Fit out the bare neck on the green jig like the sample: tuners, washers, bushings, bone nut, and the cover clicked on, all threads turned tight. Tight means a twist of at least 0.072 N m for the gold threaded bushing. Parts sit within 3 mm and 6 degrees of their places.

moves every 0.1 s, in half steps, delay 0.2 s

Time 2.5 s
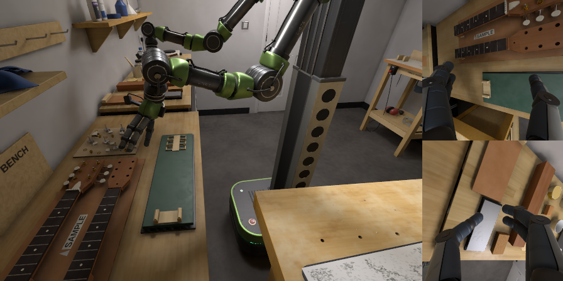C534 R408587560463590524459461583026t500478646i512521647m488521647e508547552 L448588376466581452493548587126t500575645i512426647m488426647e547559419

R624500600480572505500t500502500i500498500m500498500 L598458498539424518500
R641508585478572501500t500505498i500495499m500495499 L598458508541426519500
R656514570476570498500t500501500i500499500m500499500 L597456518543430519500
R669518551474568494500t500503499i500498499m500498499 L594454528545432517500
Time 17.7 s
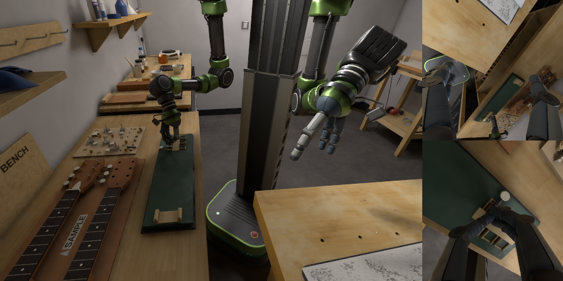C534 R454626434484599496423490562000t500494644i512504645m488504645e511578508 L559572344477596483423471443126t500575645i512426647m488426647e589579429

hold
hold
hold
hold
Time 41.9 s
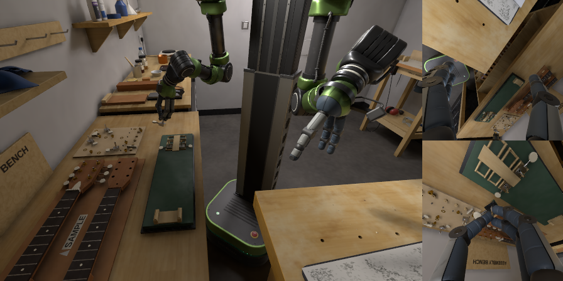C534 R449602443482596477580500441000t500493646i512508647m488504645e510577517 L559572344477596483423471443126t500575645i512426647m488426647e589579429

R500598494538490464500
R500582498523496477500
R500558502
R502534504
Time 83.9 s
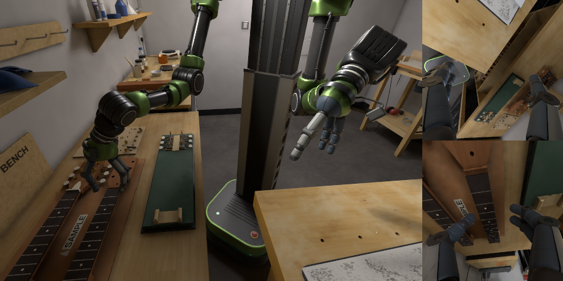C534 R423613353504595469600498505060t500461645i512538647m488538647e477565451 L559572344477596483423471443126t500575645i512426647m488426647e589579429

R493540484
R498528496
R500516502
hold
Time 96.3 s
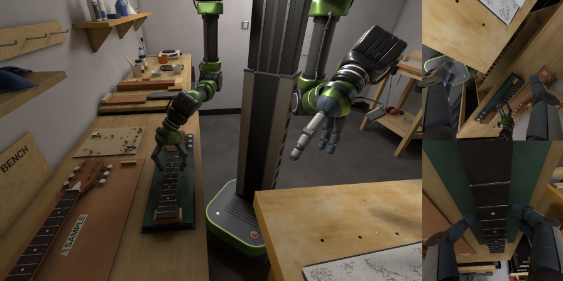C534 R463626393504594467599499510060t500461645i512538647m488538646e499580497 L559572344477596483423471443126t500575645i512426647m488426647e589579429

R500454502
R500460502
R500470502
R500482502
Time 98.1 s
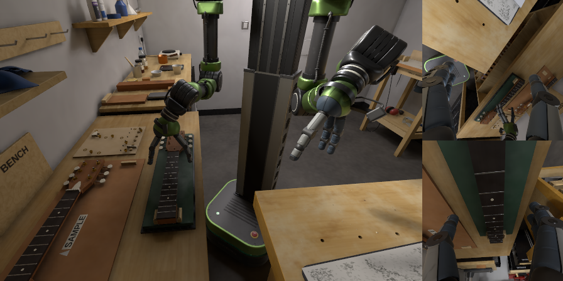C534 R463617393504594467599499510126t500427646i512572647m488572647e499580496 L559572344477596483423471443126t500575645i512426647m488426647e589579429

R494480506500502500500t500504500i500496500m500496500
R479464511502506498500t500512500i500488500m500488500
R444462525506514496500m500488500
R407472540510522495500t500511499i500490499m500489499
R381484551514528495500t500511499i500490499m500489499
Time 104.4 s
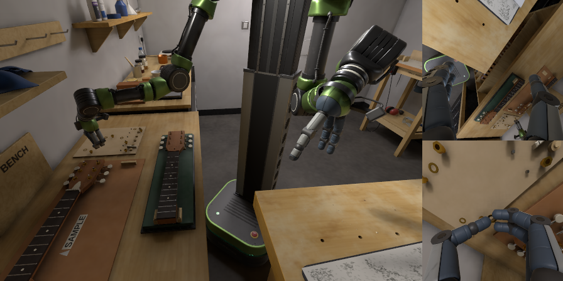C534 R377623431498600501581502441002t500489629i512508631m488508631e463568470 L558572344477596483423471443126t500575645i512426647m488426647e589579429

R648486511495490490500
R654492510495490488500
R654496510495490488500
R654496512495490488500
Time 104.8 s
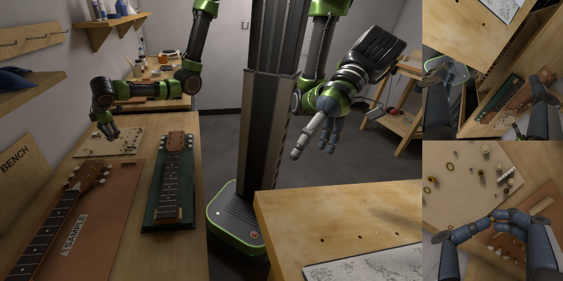C534 R398619432503600498584497445002t500489629i512508631m488508631e477575478 L559572344477596483423471443126t500575645i512426647m488426647e589580429

R654498512493490488500
R654498512493490488500
R654498510493490488500
R654496512495490488500
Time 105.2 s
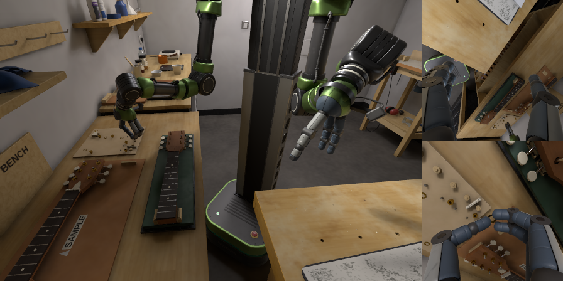C534 R423619433509599495586490450002t500489629i512508631m488508631e491579488 L559572344477596483423471443126t500575645i512426647m488426647e589579429

R650498511495492488500
R628508510495492490500
R600518508495494492500
R562524506
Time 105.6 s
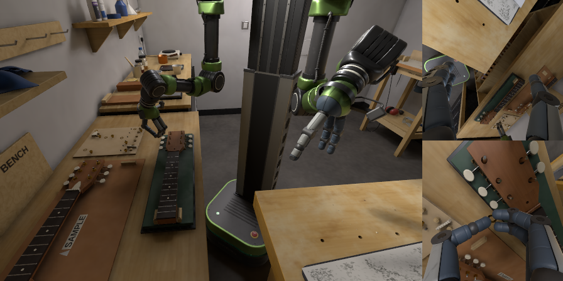C534 R446619434515599493588484455002t500489629i512508631m488508631e501579500 L559572344477596483423471443126t500575645i512426647m488426647e589579429

R532524504
R510518503
R502512500
hold
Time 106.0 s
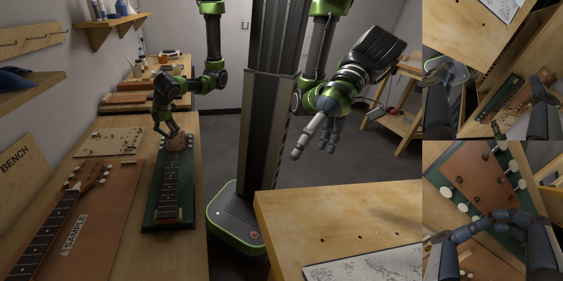C534 R454622435517598491588481457002t500489629i512508631m488508631e504579504 L559572344477596483423471443126t500575645i512426647m488426647e589579429

hold
hold
hold
hold
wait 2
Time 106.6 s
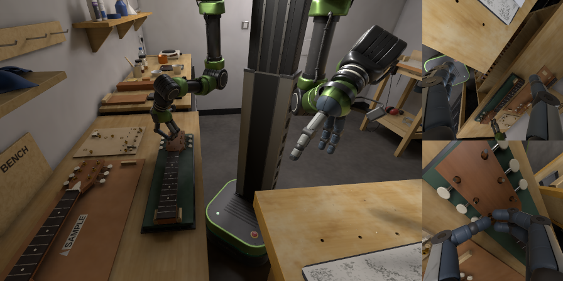C534 R454623434517598491588481457002t500489629i512508631m488508631e504579504 L559572344477596483423471443126t500575645i512426647m488426647e589579429

R498502498
R496504496
R496510496
R498516498
R500520500
R502520502
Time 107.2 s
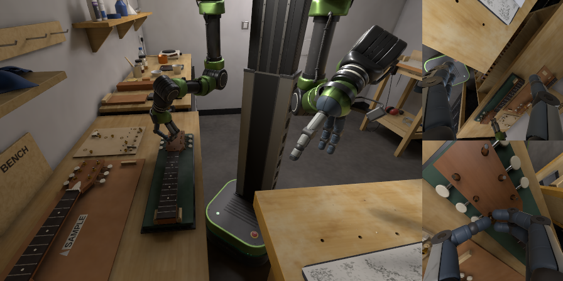C534 R453624434517598491588481457002t500489629i512508631m488508631e503579504 L559572344477596483423471443126t500575645i512426647m488426647e589579429

R502516502
R500512502
R500508502
hold
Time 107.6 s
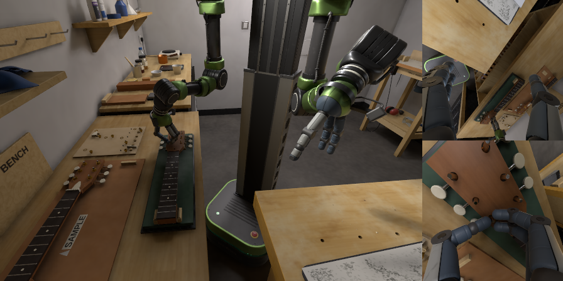C534 R453627434517598491588481457002t500489629i512508631m488508631e504579504 L559572344477596483423471443126t500575645i512426647m488426647e589579429

hold
hold
hold
hold
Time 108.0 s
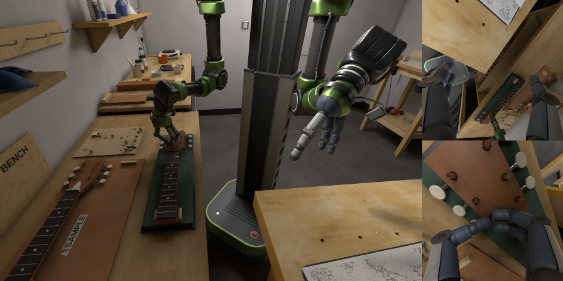C534 R453628434517598491588481457002t500489629i512508631m488509631e504579504 L559572344477596483423471443126t500575645i512426647m488426647e589579429

hold
Rt500501500
Rt500500501i500499500m500499500
Rt500498500i500502500m500502500
Rt500497500i500503500m500503500
Rt500495500i500505500m500505500
hold
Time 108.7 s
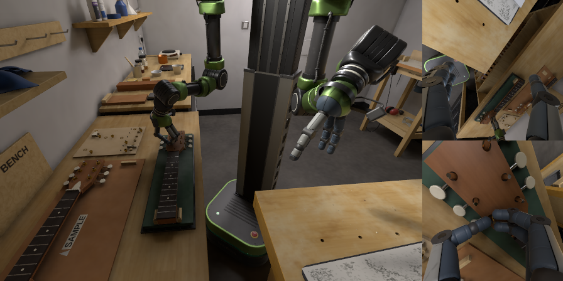C534 R453628434517598491588481457003t500489629i512509631m488509631e504579504 L559572344477596483423471443126t500575645i512426647m488426647e589579429

Rt500496500
Rt500496501
R500488502
R500466502
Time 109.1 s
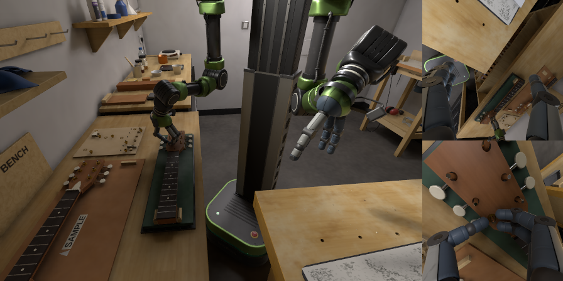C534 R453628434517598491588481457011t500485628i512513631m488513631e504579504 L559572344477596483423471443126t500575645i512426647m488426647e589579429

R479452509502506500500t500499501i500501500m500501500
R441448520504512502500t500501500
R402460534508520504500t500502500
R375474544510526507500
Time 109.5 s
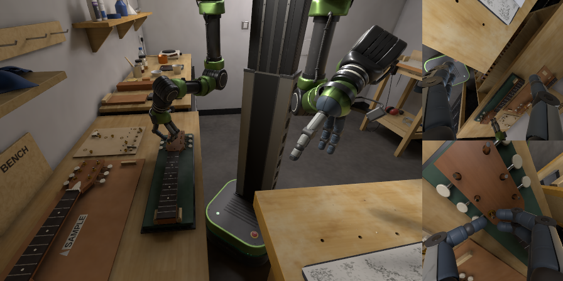C534 R452623434517598492587481455014t500482630i512514631m488514631e503579504 L559572344477596483423471443126t500575645i512426647m488426647e589579429

R363486547510528507500
R358492551509530509500
R357496551509530509500
R358496551509530511500
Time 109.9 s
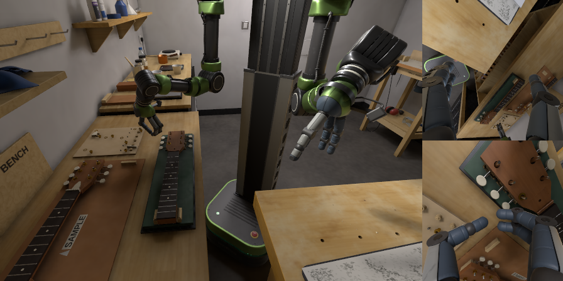C534 R433619440513599494581485443013t500484629i512514631m488514631e499580496 L559572344477596483423471443126t500575645i512426647m488426647e589579429

R358496551509530511500
R359496549509530511500
R357496549507530510500
R357494549507530510500
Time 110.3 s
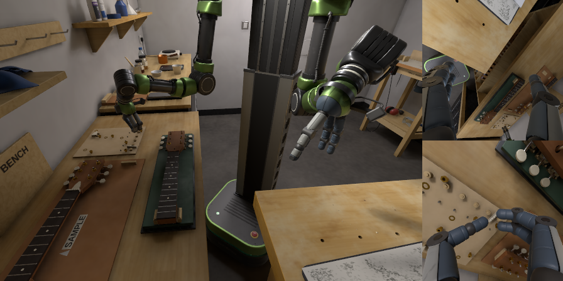C534 R407619449508600497570493429013t500484629i512514631m488514631e485578486 L559572344477596483423471443126t500575645i512426647m488426647e589579429

R357494549507528510500
R359494549507530510500
R371510546505526510500
R389538539505524508500
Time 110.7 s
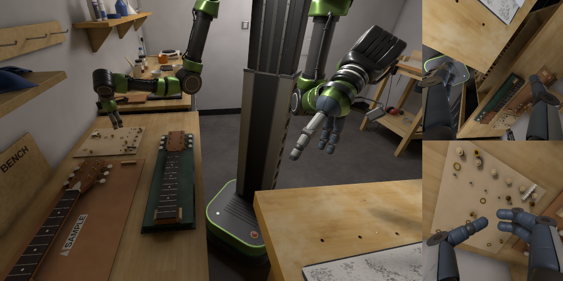C534 R387618456504600500559498419013t500484629i512514631m488514631e473575482 L558572344477596483423471443126t500575645i512426647m488426647e589579429

R422564529504516506500
R457580517
R483574509
R498556502
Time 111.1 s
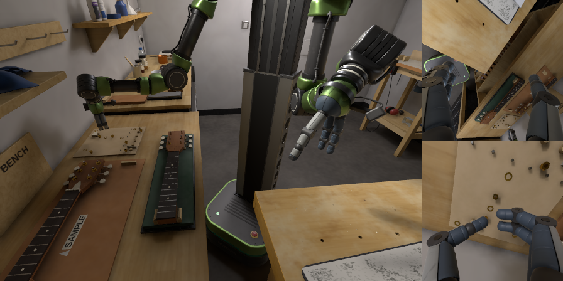C534 R370624462500600503549502413013t500484629i512514631m488514631e459569479 L558572344477596483423471443126t500575645i512426647m488426647e589579429

R502534500
R504518500500500502500
R502508500
hold
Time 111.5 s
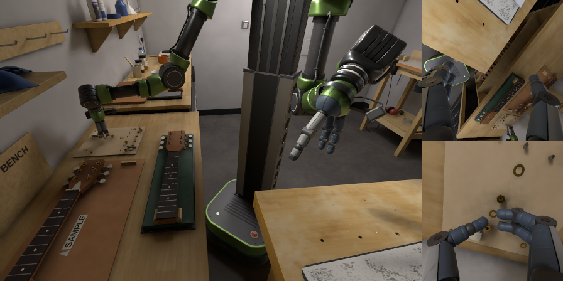C534 R368633462499600503548503412013t500484629i512514631m488514631e457568479 L558572344477596483423471443126t500575645i512426647m488426647e589579429

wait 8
R504498500
hold
hold
hold
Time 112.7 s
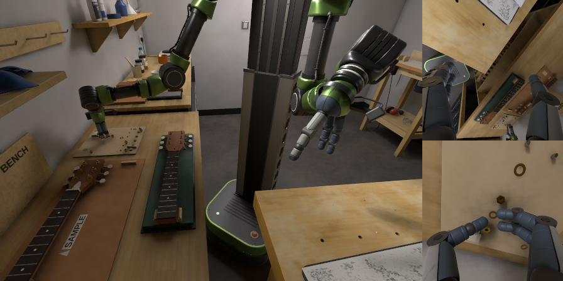C534 R369634462499600503548503412013t500484629i512514631m488514631e457568478 L558572344477596483423471443126t500575645i512426647m488426647e589579429

hold
R500504498
R500512498
R500518498500502502500
R502518498
R502514500
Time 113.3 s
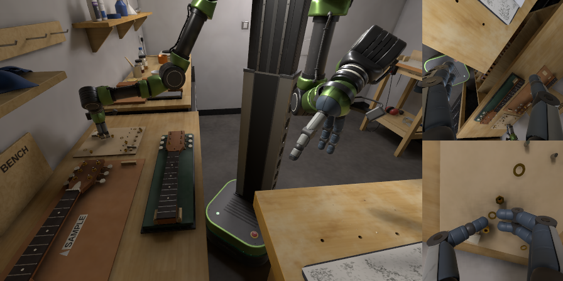C534 R369635462499600503548503412013t500484629i512514631m488514631e457568478 L558572344477596483423471443126t500575645i512426647m488426647e589579429

R502510500
hold
R502502502
R502502502
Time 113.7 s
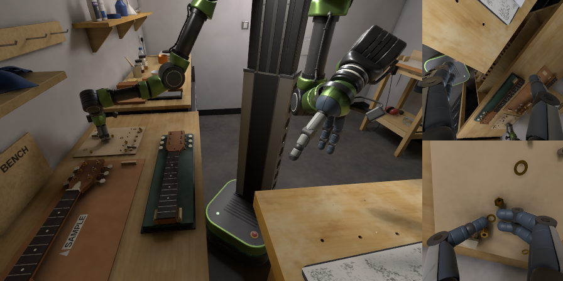C534 R369638462498600503547503412013t500484629i512514631m488514631e456567478 L558572344477596483423471443126t500575645i512426647m488426647e589579429

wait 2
Rt500505501i500495500m500495500
R502502502498498498500
Rt500505500i500495500m500495500
R502502500t500506500i500495500m500495500
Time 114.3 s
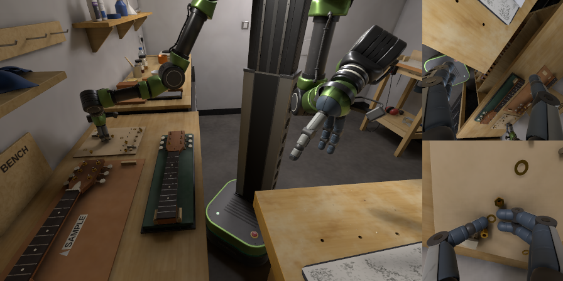C534 R368638462498600503547504412011t500485629i512513631m488514631e456567478 L559572344477596483423471443126t500575645i512426647m488426647e589579429

Ri500495500m500495500
Rt500503500i500498500m500495500
R504502498t500502498i500499498m500499498
Ri500499498
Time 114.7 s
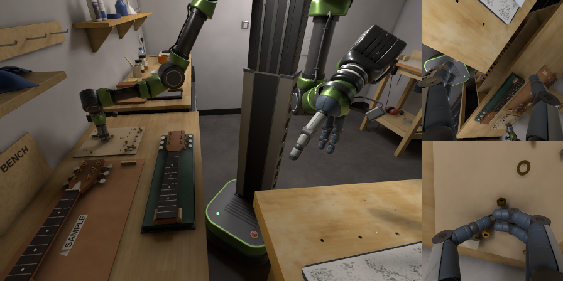C534 R368638462499600502548503412002t500489630i512508632m488508632e456567478 L558572344477596483423471443126t500575645i512426647m488426647e589579429

hold
Rm500499499
R502498498
R504478498
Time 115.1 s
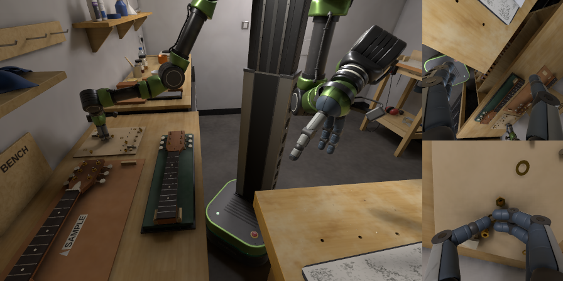C534 R368638462499600502548503412002t500489629i512508631m488508631e456567478 L558572344477596483423471443126t500575645i512426647m488426647e589580429

R504454500
R506416500
R516392501500498500500t500502499
R553404493498492498500
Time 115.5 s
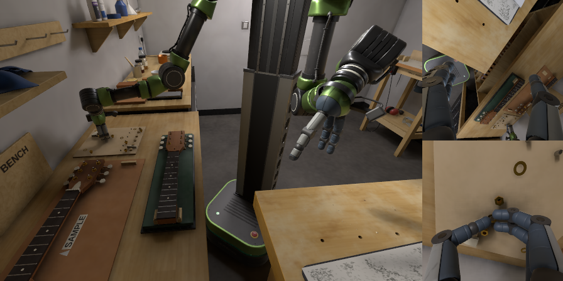C534 R368635461499600502548502412002t500489629i512508631m488508630e457568478 L558572344477596483423471443126t500575645i512426647m488426647e589580429

R593434486496486496500m500499500
R627466482497482492500
R642484479495480492500
R648492479495478492500
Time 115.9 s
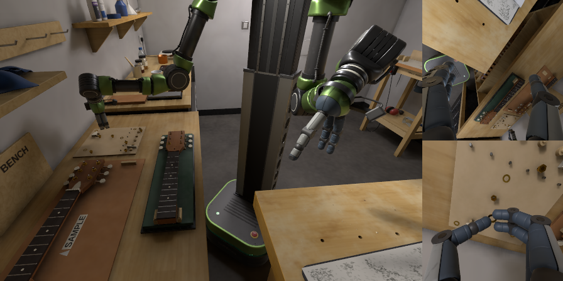C534 R374621461499600501551501414002t500489629i512508631m488508631e463571480 L558572344477596483423471443126t500575645i512426647m488426647e589579429

R648496477495476492500
R648496477495476492500
R648496477493478492500
R648496479493478492500
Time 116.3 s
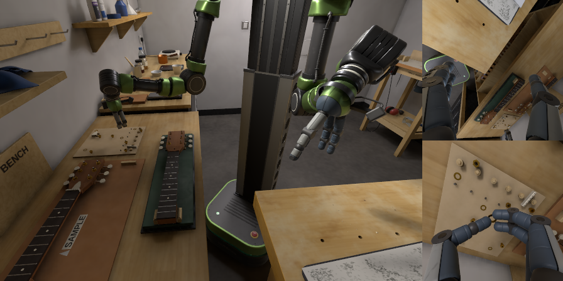C534 R397619457503600499561497420002t500489629i512508631m488509631e480577485 L559572344477596483423471443126t500575645i512426647m488426647e589579429

R648496479493478492500
R646496479493478492500
R646496479493478492500
R646496479491478491500
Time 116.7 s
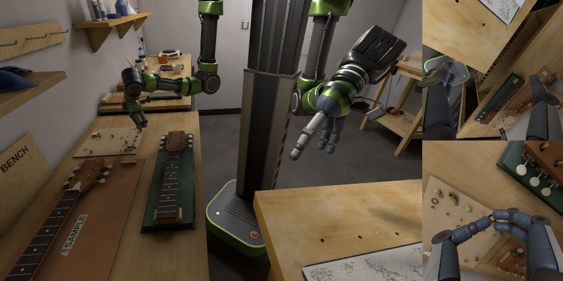C534 R423619452508600496571492430002t500489629i512508631m488509631e499580496 L559572344477596483423471443126t500575645i512426647m488426647e589579429

R646496479491478491500
R648496477491478491500
R642500479490478493500
R617512483492482494500
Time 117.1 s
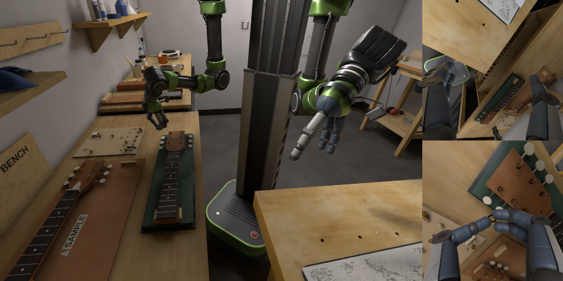C534 R443618449512599493577487438002t500489629i512508631m488509631e507579505 L559572344477596483423471443126t500575645i512426647m488426647e589579429

R587524489494486496500
R551528493
R524526498
R508518499
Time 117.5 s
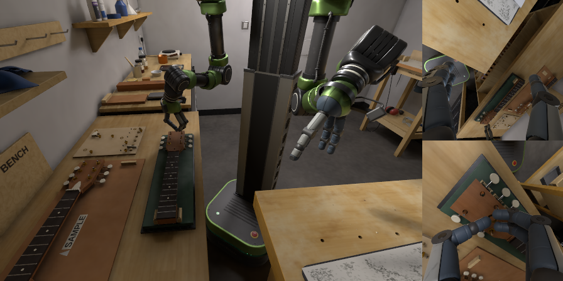C534 R464620446515598490583482448002t500489629i512508631m488509631e510576518 L559572344477596483423471443126t500575645i512426647m488426647e589579429

R502512500
hold
hold
hold
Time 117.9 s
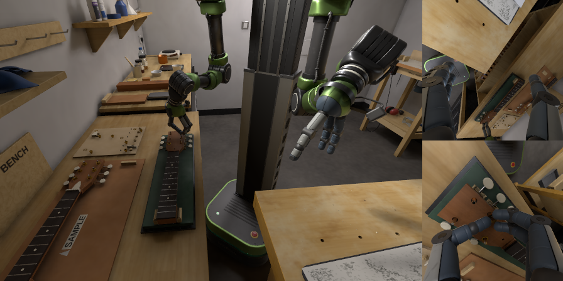C534 R466623445516598490584481449002t500489629i512508631m488509631e510576518 L559572344477596483423471443126t500575645i512426647m488426647e589579429

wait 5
R498502500
R494504498
R494510498
R496516500
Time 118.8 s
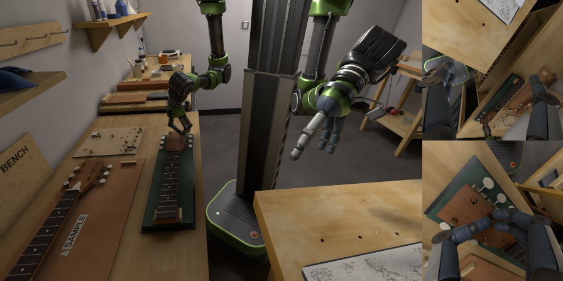C534 R466623445516598490584481449002t500489629i512508631m488509631e510576518 L559572344477596483423471443126t500575645i512426647m488426647e589579429

R500520502
R502520502
R502518502
R500512502
